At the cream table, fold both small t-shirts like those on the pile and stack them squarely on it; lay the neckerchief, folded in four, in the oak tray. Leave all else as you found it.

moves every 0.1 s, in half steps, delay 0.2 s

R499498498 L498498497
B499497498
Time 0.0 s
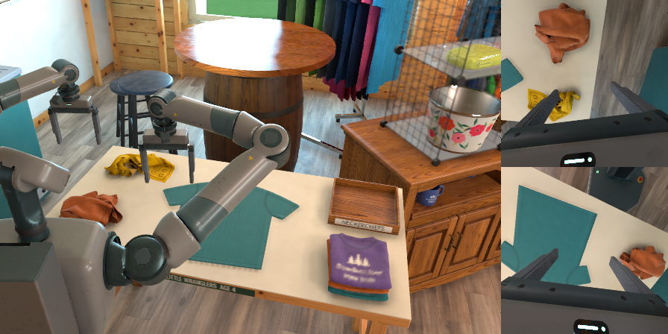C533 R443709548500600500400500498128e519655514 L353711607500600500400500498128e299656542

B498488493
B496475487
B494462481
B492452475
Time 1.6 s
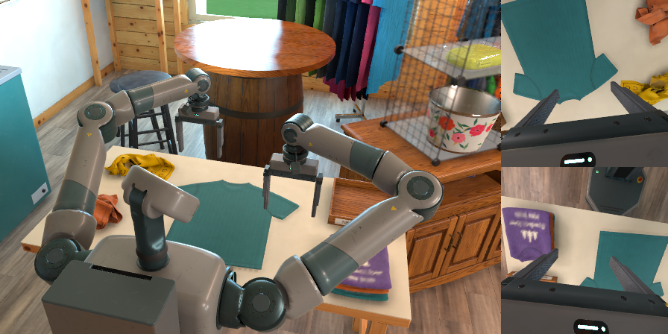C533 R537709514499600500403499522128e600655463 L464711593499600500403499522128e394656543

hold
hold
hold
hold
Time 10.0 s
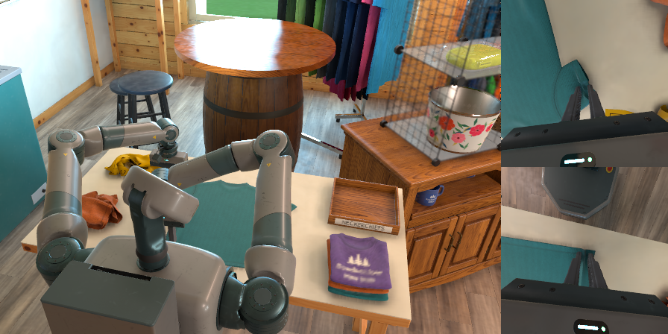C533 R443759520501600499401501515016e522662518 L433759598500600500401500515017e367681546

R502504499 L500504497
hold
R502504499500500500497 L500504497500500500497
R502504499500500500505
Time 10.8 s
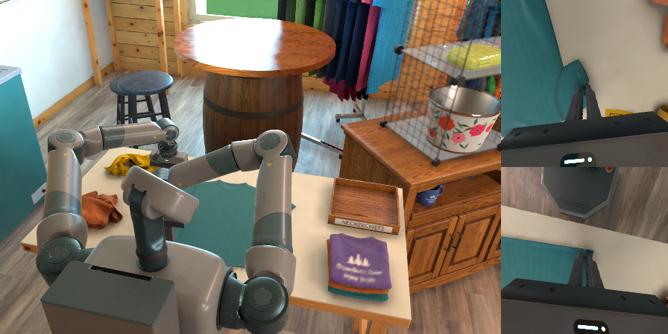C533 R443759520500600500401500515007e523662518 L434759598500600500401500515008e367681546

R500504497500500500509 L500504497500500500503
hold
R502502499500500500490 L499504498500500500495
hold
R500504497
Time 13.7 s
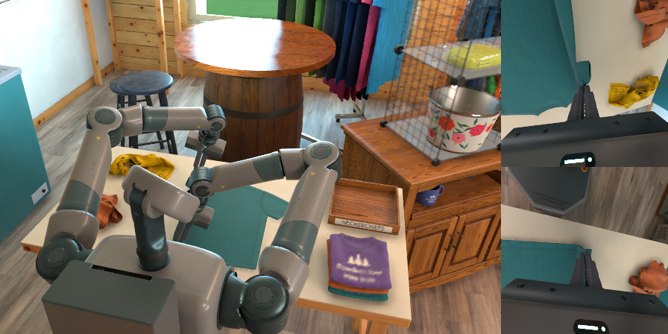C533 R450750518465593505408465514003e556667511 L459733594472594521405470510003e401660545

R518498497503500518500 L561506488511498511500
R516500495502500516500 L561512488510498513500
R516502495502500516500 L559516487510496513500
R515504496502500516500 L555524490511496511500
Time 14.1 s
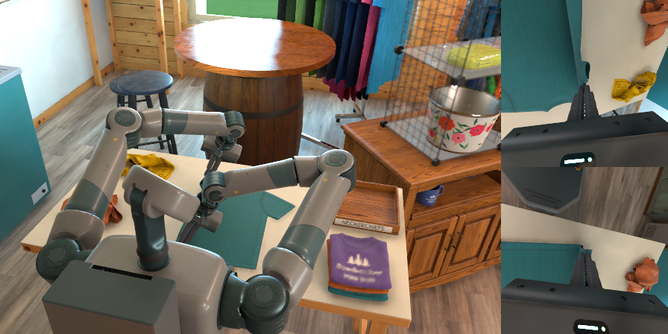C533 R453749518456589507412455514003e566671508 L470733592465590527407463506003e415660543

R513506497503500518500 L553528490511496511500
R512508496503500518500 L548534490511498511500
R512508496503500518500 L545538490511496511500
R511510494502500519500 L539544492513496513500
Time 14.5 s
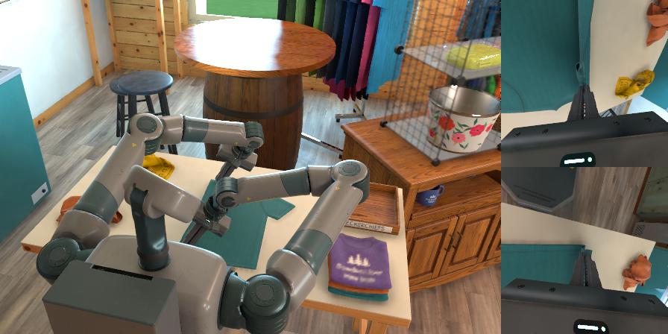C533 R456750518448585508416448513003e574677504 L479736591459586530410456502003e430664541

R508512497502500519500 L535548493513496513500
R505514496502500519500 L525554493513496513500
R503514498503500518500 L519554495513496513500
R502512499502500516500 L510548497510496510500
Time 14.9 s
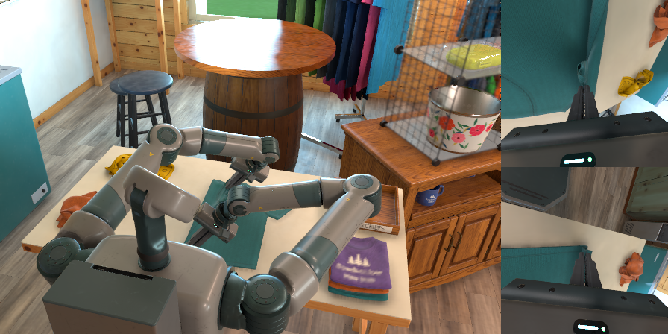C533 R459752517438578509423437512003e583685500 L488745589451580535414449496003e443671538

R499510498503500513500 L506536498509496508500
L500520497
hold
hold
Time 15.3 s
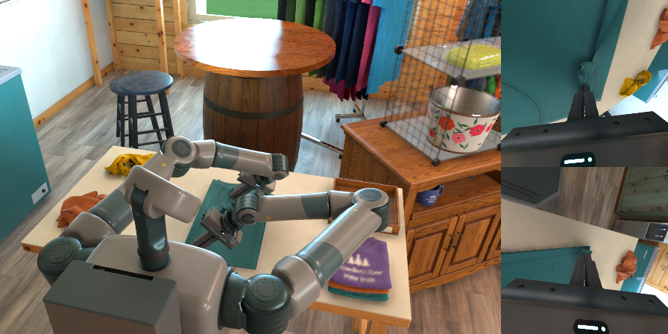C533 R459755517431571510430430511003e588693496 L491754589444573539418443490003e452679535

hold
hold
hold
hold
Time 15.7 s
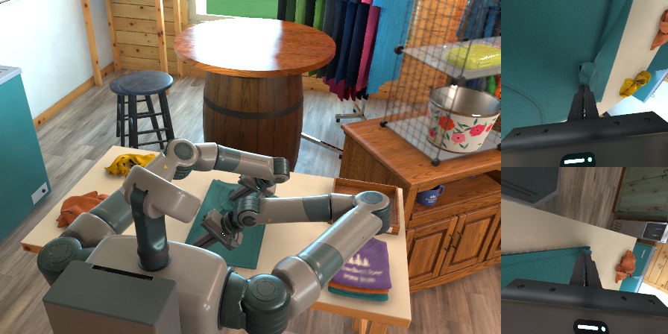C533 R459755517430570511430429511003e589694495 L491755589444573539419443489003e453680535

R496498498 L497500500
R493500498
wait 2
L496498498
hold
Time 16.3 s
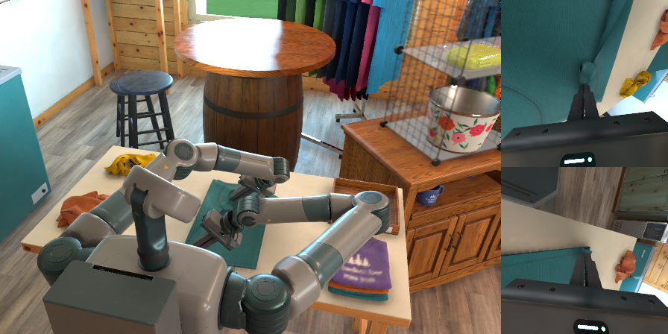C533 R459755517430570511430429511003e588695496 L491755589444573539419443489003e453680535

hold
R498498497500500500510 L497498500500500500510
R498498497500500500505 L497498500498500501506
hold
L498498497500500500500
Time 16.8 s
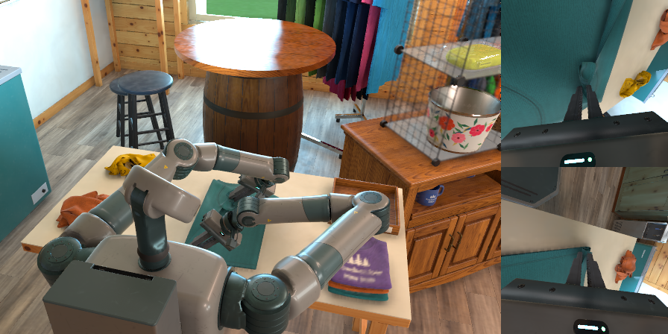C533 R459755517430570511430429511012e588695496 L491755589443573539419443489011e452680535

hold
hold
hold
hold
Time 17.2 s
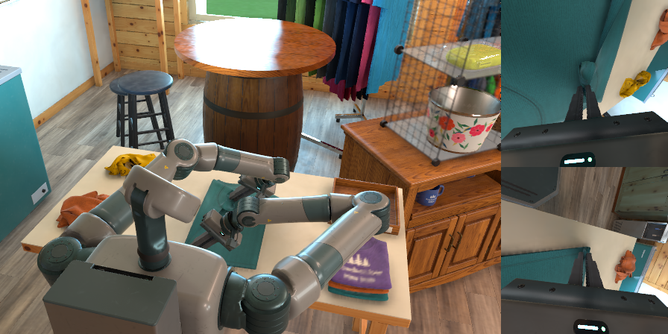C533 R459755517430570511431429511007e588695496 L491755589443573539419442489008e453680535

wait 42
R497498500500500500508 L497498500500500500507
R497496500 L497496500
R497494500500500500507 L499494498500500500505
hold
R500496497 L503496498
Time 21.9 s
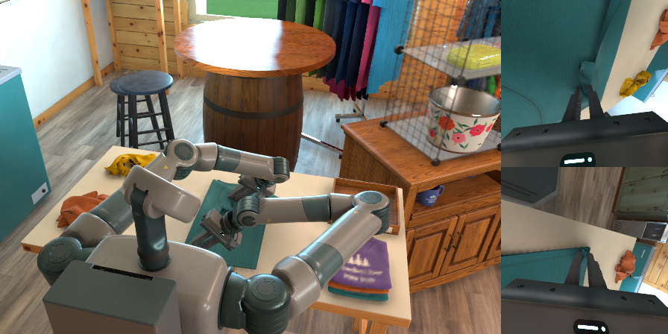C533 R459755517430570511431429511019e588695496 L491755589443572539419442489019e453680535

R503496498 L509496495
R511494494e511486489 L519494492
R521492494e514486482 L529490488499500498500
R529488492500500497500 L531484488
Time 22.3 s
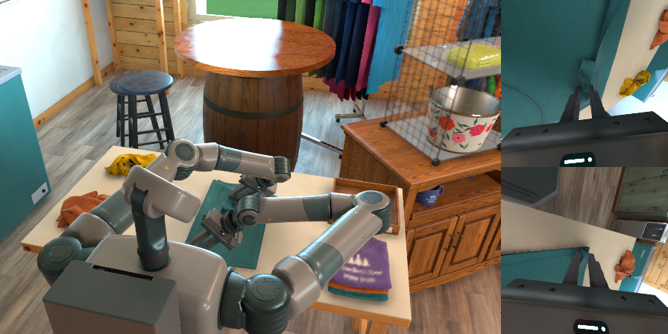C533 R459754517430570511431429511019e589694495 L492754589443572539419442490020e453680535

R538484493 L527478489
R545478493499500493503 L517472492496500495503
R554472491498500484500 L505464494491502489500
R564460491496500475504 L498450491485506481506
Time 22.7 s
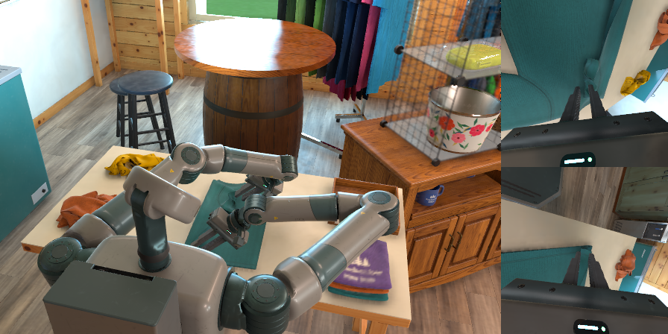C533 R465752516430571511430430511019e592691491 L498752587444573538419443490020e458681532

R575446490495500468500 L493436488481508479500
R588436493494500466503e518418455 L491426485479508476509
R596430494493500465500e516418452 L490424480479508476500
R600434498493500465500e513428455 L487430480479506476503
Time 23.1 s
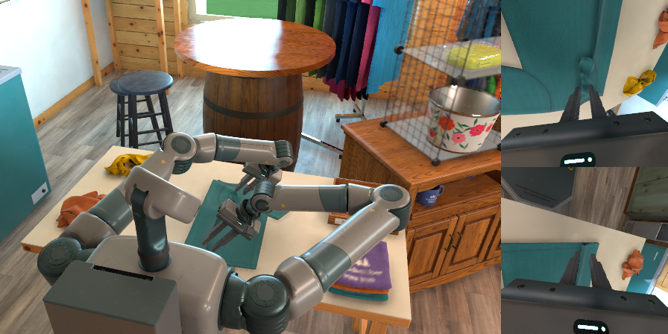C533 R477745515441580510421440512029e596682485 L498743586453582533413451498020e452674534

R598440502494498466500e509442460 L486440478479506476500
R597448511494498466503 L481450479478504479500
R598454522495500468500 L476458476478502479500
R601458536494500469500 L469464473478502479500
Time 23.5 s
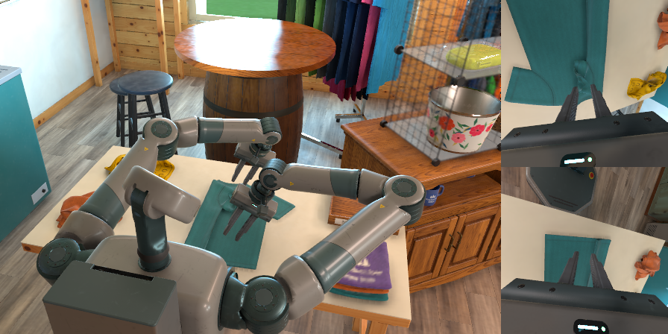C533 R495734515458591507411458514032e599669476 L496731582467591524407464507031e440665537

R604460546495500471500 L462466471478502479500
R607462556495500471500e494478495 L456468469480502480504
R609466565497500470500e487474503 L449472466480502480500e411490516
R601470566496500472503e485478509 L450478468481502482500
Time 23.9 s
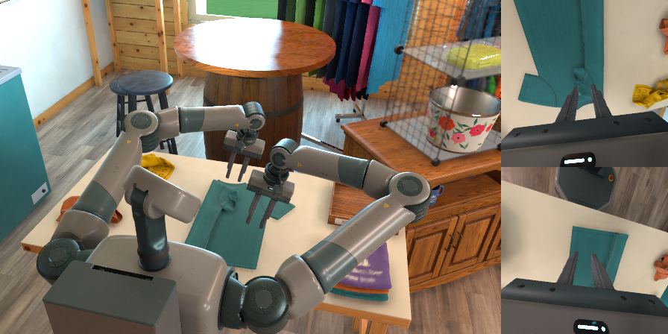C533 R513727521474597503405474515032e600663472 L491725578479597513403478512031e427661541

R583478558497500477500e484486515 L456486473485502484500
R557486541499502483500e487490513 L470492480489500489500
hold
R512496509501500494500
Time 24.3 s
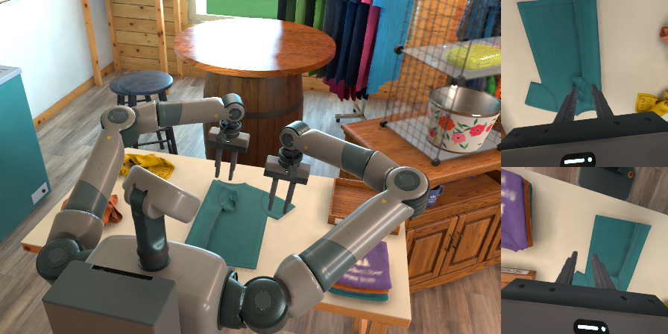C533 R529722532488599501402488515035e599660472 L483722573490599503402489515035e411659543

hold
hold
hold
hold
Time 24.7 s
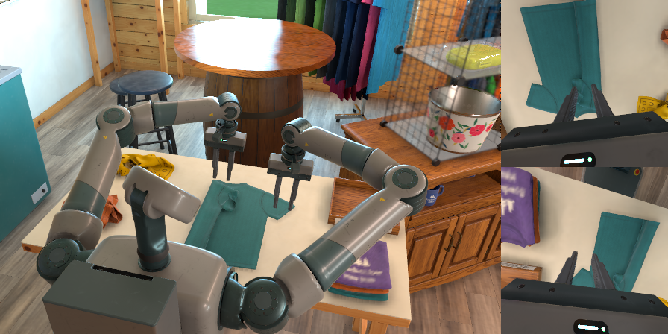C533 R532722534491600501401491515035e598659473 L482722572491600501402491515035e408659544

hold
L493514513499500498496
L489532531500500497487
L483558553499500496500
L481574568499500493491
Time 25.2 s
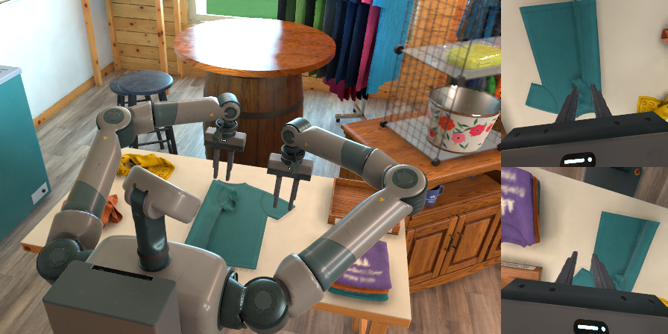C533 R532722534491600501401491515035e598659473 L482723574492600501401492515022e408660544

L483582569498500491500
L486580564500500490494
L494576551501502492500
L498574540502502493495
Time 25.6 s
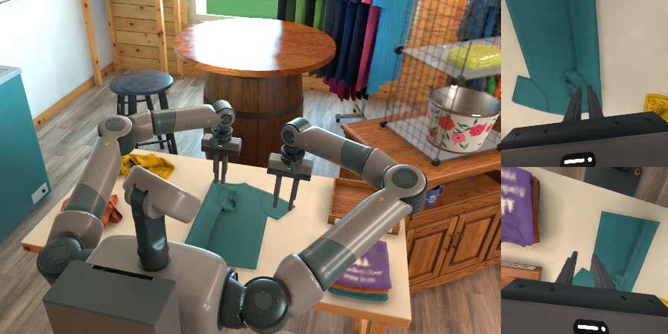C533 R532722534492600501401491515035e598659473 L479736585496600499401496515004e406669547

L505572529
L509570521502500496500
L515558513
L519544505
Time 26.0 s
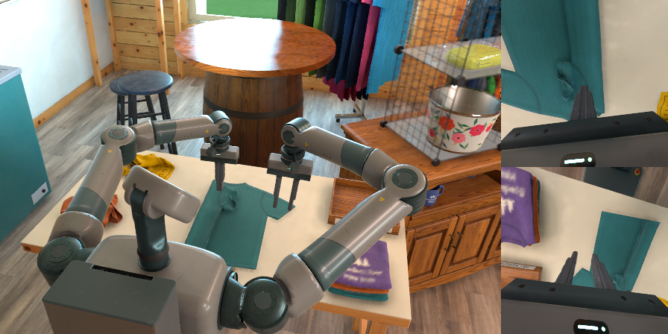C533 R532722534492600501401491515035e598659473 L480749592499600500401499516000e406678550

L527524499
L532512495
L538504493
L541500491500500500500
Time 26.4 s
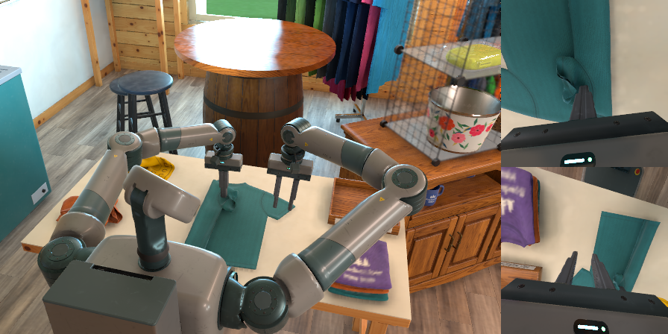C533 R532722534492600501401491515035e598659473 L484757593500600500401500516000e409684550

L543498490
L547498489
L547498489
L547498489
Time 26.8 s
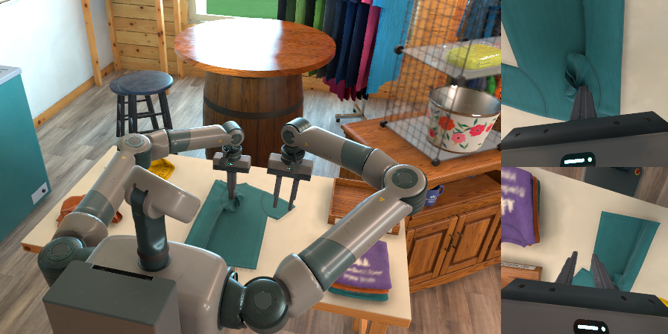C533 R532722534492600501401491515035e598659473 L491757592500600500401500516000e417685549

L544498489
L541496488
L538482483
L532468480
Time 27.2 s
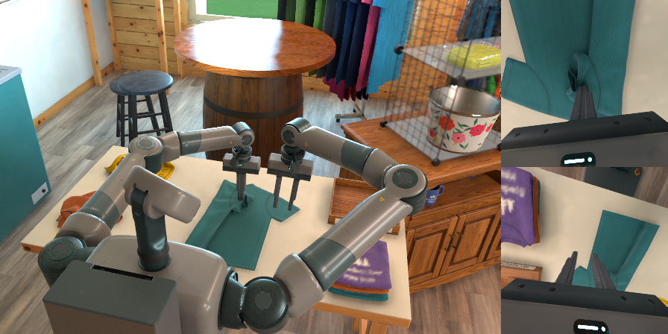C533 R532722534492600501401491515035e598659473 L500757591500600499401500516000e425686547

L523456477e524472489
L514456479
L506466485
hold
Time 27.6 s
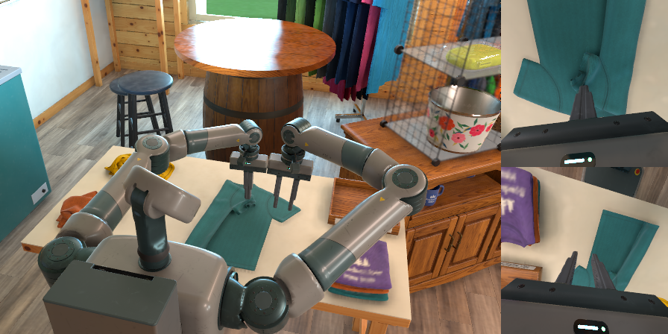C533 R532722534491600501401491515035e597659473 L505752587500600500401500516000e431684546

hold
hold
hold
R513498510500500497500 L481482485500500500510
R529498528499500496497 L461466469500500500514
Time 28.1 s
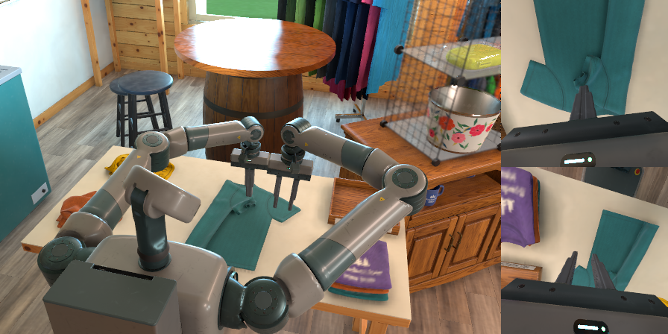C533 R532722534491600501401491515035e597659473 L506749586500600500401500516000e431680545

R548502549499502493500 L438444449
R559504563499502493500 L428436430500500500509
R561508572500500490497 L428436417
R556510576500500490496e474508538 L436444408500498500505
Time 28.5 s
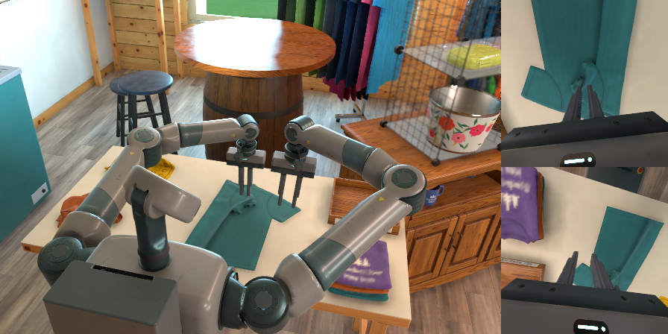C533 R537722538493600501401493515032e597660474 L501745582500600500401500516014e423676546

R542512577500500490500e467506546 L451462401
R529516576e462508549 L466478395497500500500
R514520577 L483492384
R507526581502500496500 L497502376e495482494
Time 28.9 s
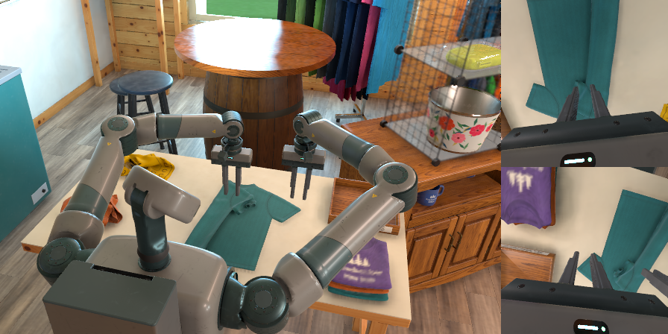C533 R547724551498600500401498516028e594661480 L490735567500600502401500515028e407667547

R497532581 L511504367
R492538577 L520506366
R487544568 L531508370
R485546559 L537512381
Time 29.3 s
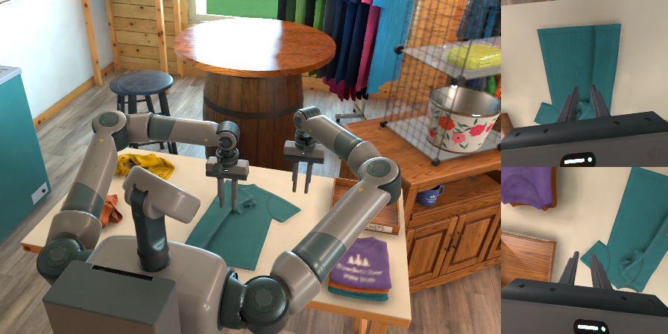C533 R549728566500600499401500516028e586664489 L489735547500600501401500515028e404663545

R485550549 L544520393
R484554538 L549532404e575504490
R485562529 L558550415e585516489
R486566524 L562566424e590528489
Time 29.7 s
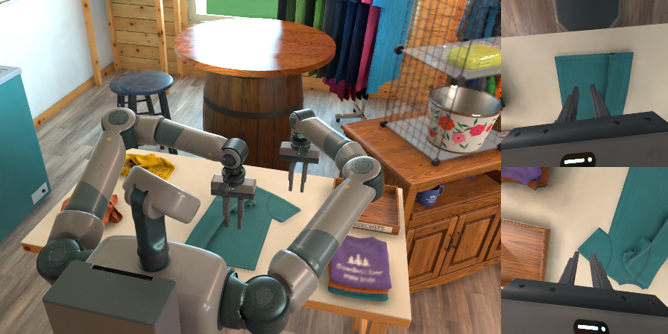C533 R547737577500600499401500516028e579669498 L495737526500600501401500515028e413661544

R487560515 L559568439
R489548509 L547556456
R492528503 L529532475
hold
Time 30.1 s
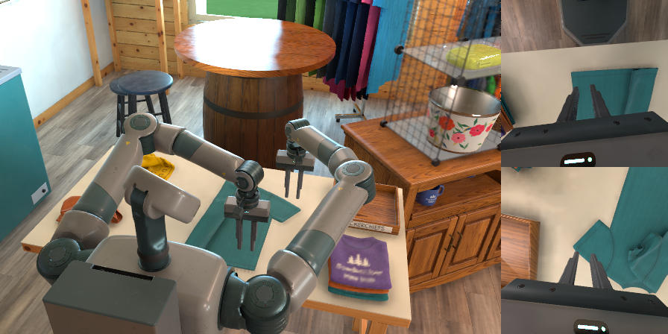C533 R545748582500600500401500516028e576676503 L506747512500600500401499515028e428664541

hold
hold
hold
hold
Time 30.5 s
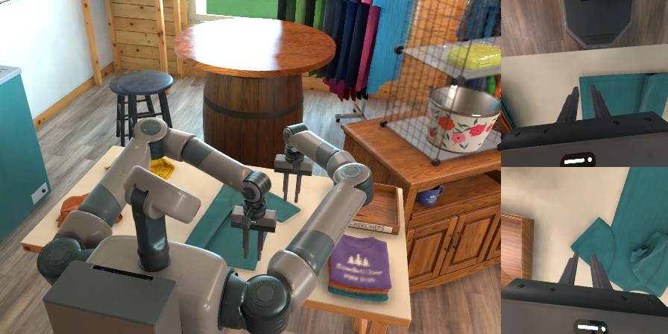C533 R544752582500600500401500515028e576678503 L510752509500600500401500515028e433667541

hold
R498496497
R499496496
hold
R499496498
hold
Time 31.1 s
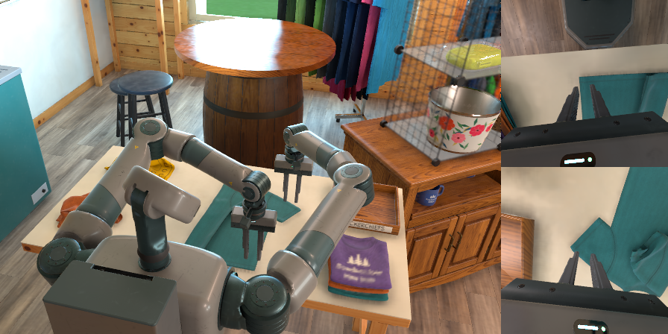C533 R544752582500600500401500516028e576678503 L510752509500600500401500515028e433667541

hold
hold
R474494500500502500500
R447490503500504500504
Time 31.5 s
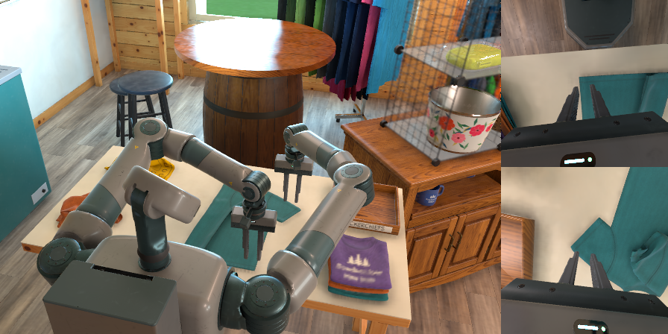C533 R544752582500600500401500516028e576678503 L510752509500600500401500515028e433667541

R412486507500506500500e449490532
R395486511500506500504e437488536
R392488511500508500500
R402494508500508500500
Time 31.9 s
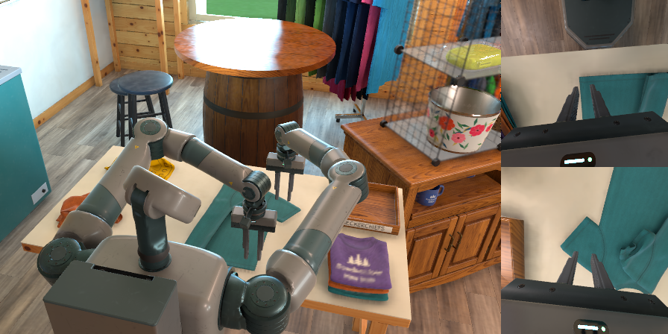C533 R534750583500600500402500518035e572677505 L510752509500600500401500515028e433667541

R418502502500508500500
R433510501
R449522499
R463530498501502502500
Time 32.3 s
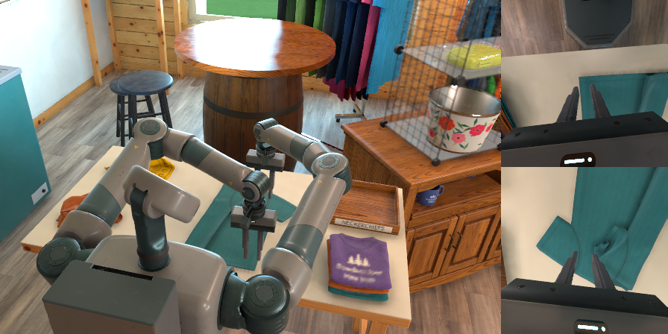C533 R518750585500600500403500523035e562675511 L510752509500600500401500515028e433667541

R478534497
R490530497
R498522497
R499514498
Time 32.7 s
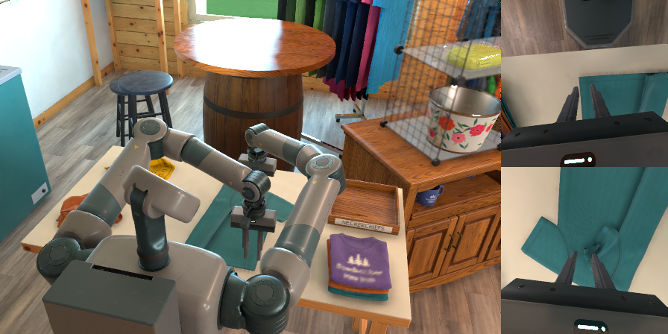C533 R512755585500600500403500524035e558677513 L510752509500600500401500515028e433667541

hold
hold
hold
R496500498500500497495
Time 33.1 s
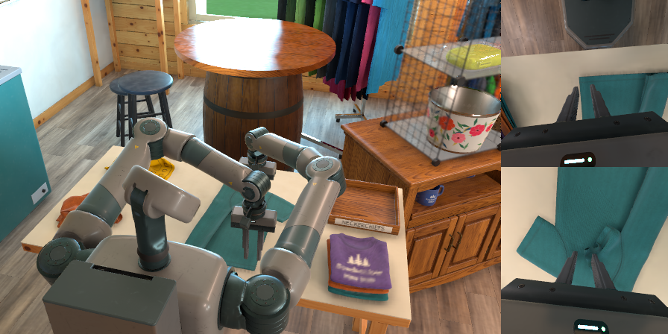C533 R512758585500600500403499524035e558679514 L510752509500600500401500515028e433667541

R494500499500500497489
R490500500
R491498502500500500494
R490500500
R490500500500500500491
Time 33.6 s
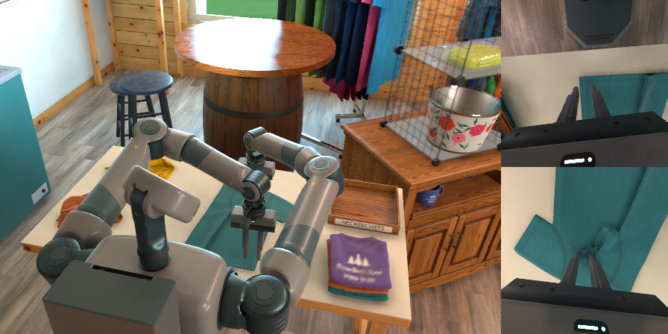C533 R511758585501600500403500524018e558679514 L510752509500600500401500515028e433667541

R490500500500500500491
R490498500500500500497
R490498500
R490498500
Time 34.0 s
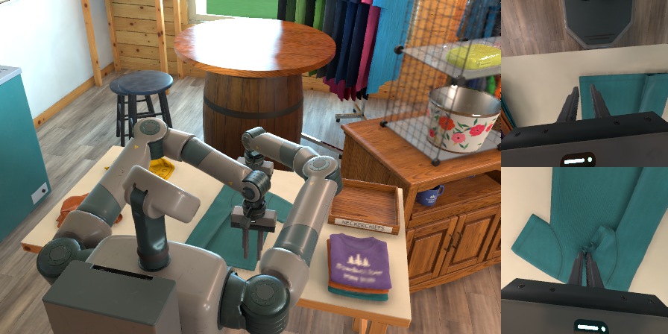C533 R510758585500600500403500524002e556679515 L510752509500600500401500515028e433667541

R490500500
R490500500
hold
hold
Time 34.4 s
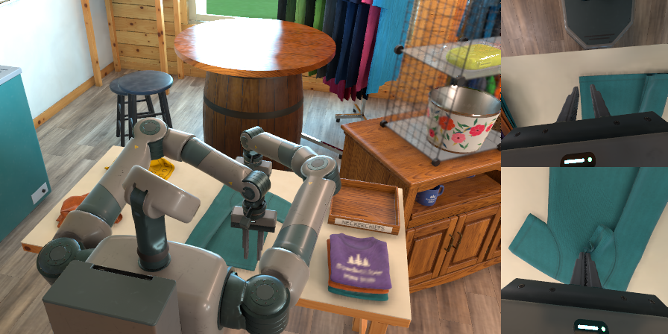C533 R508758586500600500403500524002e555680515 L510752509500600500401500515028e433667541

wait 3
R496490498
R493478501
R488464501
R485454504
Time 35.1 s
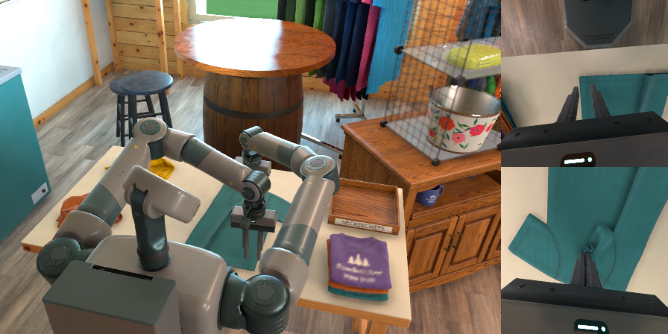C533 R508757586500600500403500524002e555680515 L510752509500600500401500515028e433667541

R480448503
R474450505
R469454506e462478509
R466458509
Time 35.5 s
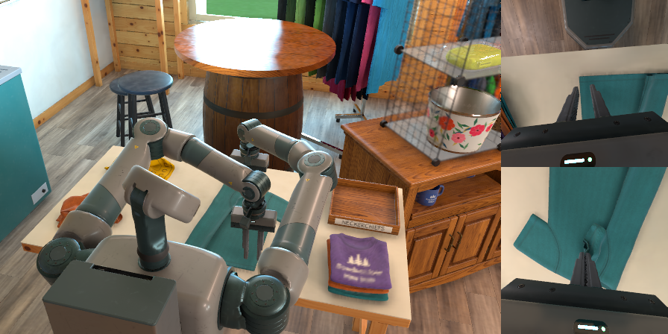C533 R505750587500600500403500524002e552676515 L510752509500600500401500515028e433667541

R469464509
R474474505
R484484502
hold
